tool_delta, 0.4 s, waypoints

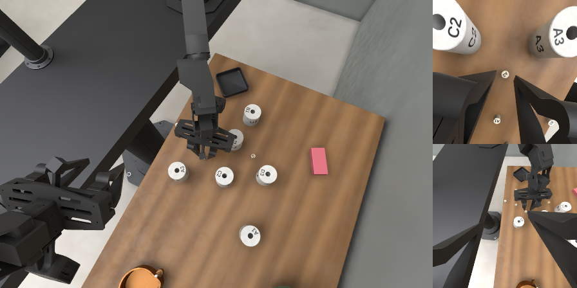R -201 370 76, 19 75 63, 98 -12 -16, 66. L -52 634 171, -8 97 -24, -95 0 31, 27. Camera 676, -2 95 30, 100 3 0

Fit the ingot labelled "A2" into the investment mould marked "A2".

R500500500500500500500 L493502524500500500500
